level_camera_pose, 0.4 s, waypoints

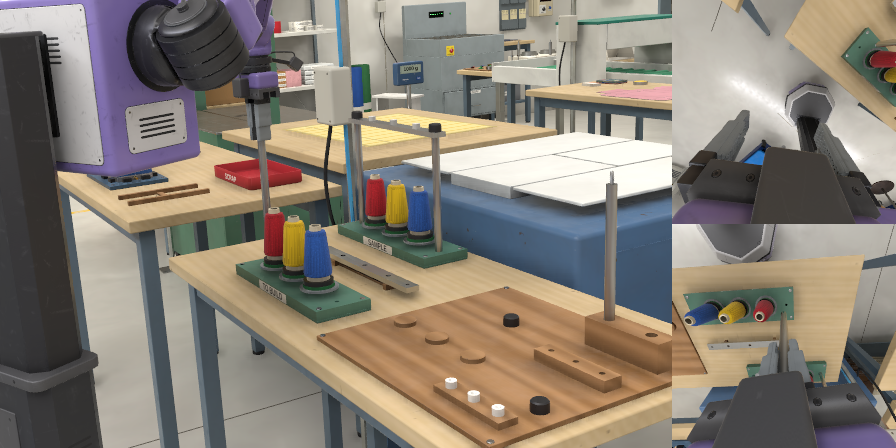R -166 254 1746, 1 100 -1, -59 1 81, 16. L -474 171 1760, 0 100 0, 81 0 -59, 94. Base. Camera 534, -1 25 97, 100 6 0
R458563687501600499441501581016 L382543690500600500581500441094 B500500500

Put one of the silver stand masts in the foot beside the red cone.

R455567687500600500431500572000
